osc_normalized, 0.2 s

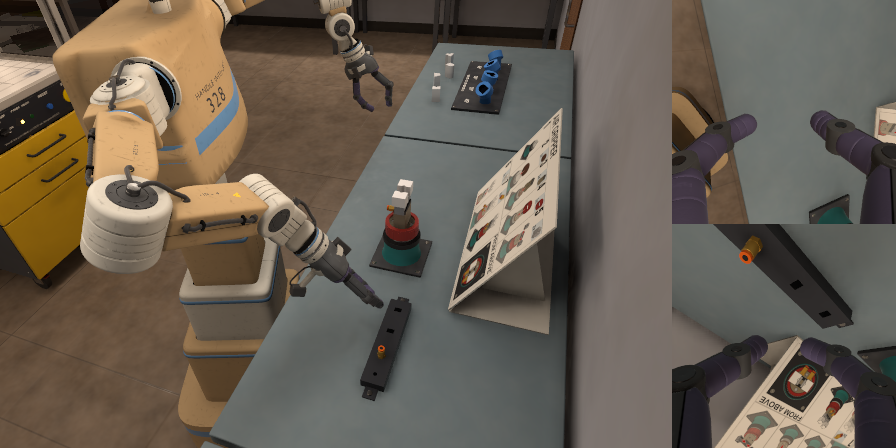R 406 -399 115, 61 -3 -79, -34 89 -30, 24, tips 0 -20 146, 0 20 147. L 450 240 181, 41 -3 -91, 85 -36 39, 40, tips 0 28 146, 0 -28 147. Base. Camera 400 -981 780, -6 76 -64, 100 2 -7

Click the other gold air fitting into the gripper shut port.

[0.018, -0.252, -0.112, 0.348, -0.190, -0.319, 0.62, 0.000, 0.000, 0.000, 0.000, 0.000, 0.000, -0.002, -0.003, 0.001, 0.000, 0.000, 0.000, 0.37, 0.000, 0.000, 0.000, 0.000, 0.000, 0.000, 0.000, 0.000, 0.000]
